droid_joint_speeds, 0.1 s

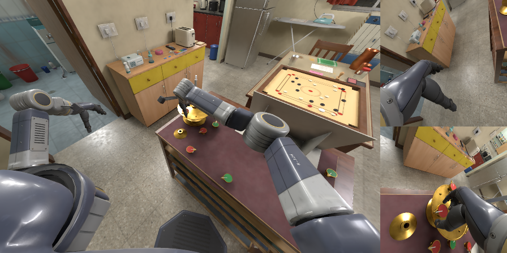R joints -17 81 -79 43 47 -66 40, 621 157 957, 5 -12 -99, 92 38 0, 33, tips 15 14 124, 15 80 126, 6 44 73, -10 41 63, -22 40 57. L joints 88 59 -52 84 63 -83 -18, 430 557 983, 0 0 -100, -100 -9 0, 96, tips 15 12 123, 21 -106 124, 4 -106 125, -13 -107 122, -28 -104 102. Torso joints 583. Base. Head 12 49. Camera 110 19 1440, 63 13 -76, 21 -98 0

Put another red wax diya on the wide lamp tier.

[0.00, 0.00, 0.00, 0.00, 0.00, 0.00, 0.00, 0.66, 0.000, 0.000, 0.000, 0.000, 0.000, 0.000, 0.000, 0.000, 0.000, 0.000, 0.001, 0.010, -0.001, -0.002, 0.011, 0.00, 0.00, 0.00, 0.00, 0.00, 0.00, 0.00, 0.00, 0.000, 0.000, 0.000, 0.000, 0.000, 0.000, 0.000, 0.000, 0.000, 0.000, 0.000, 0.000, 0.000, 0.000, 0.000, 0.000, 0.000, 0.000, 0.00, 0.00, 0.00]
